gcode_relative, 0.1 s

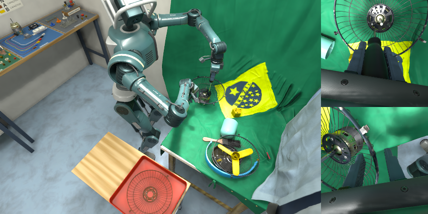R 395 -43 855, 28 30 -91, -62 -67 -41, 35. L 498 30 992, 0 0 -100, 8 100 0, 29. Base. Camera 328 -888 1820, -11 61 -78, 99 14 -4

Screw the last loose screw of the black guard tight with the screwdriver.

T1 G91 G1 X1.1 Y1.1 Z-1.0 A0.0 B0.0 C0.0 S0.0
T2 G91 G1 X0.9 Y1.9 Z0.6 A0.1 B0.1 C10.7 S0.0
